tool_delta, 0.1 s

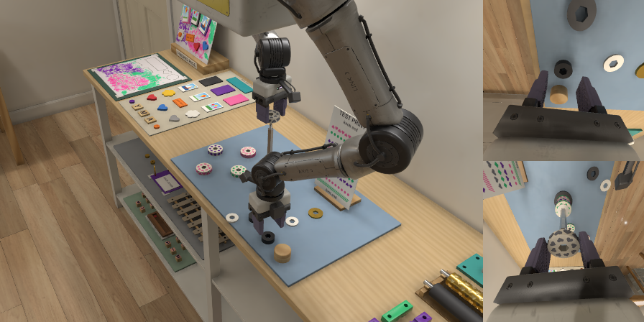R 80 656 1140, 0 100 0, -76 0 -65, 51. L 70 870 935, 0 100 0, 89 0 45, 50. Camera 1737, 0 58 81, 100 0 0

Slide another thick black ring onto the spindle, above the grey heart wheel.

R500500509500500499497 L500500510
